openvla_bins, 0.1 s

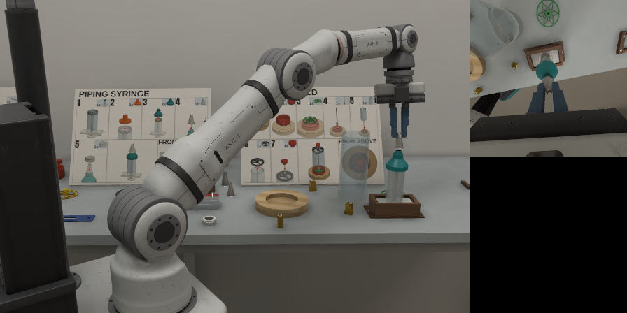R 404 -59 1277, 4 99 14, 99 -3 -13, 12. Base. Camera 1405, -1 -95 -30

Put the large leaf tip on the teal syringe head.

128 130 128 127 135 129 21 128 128 128
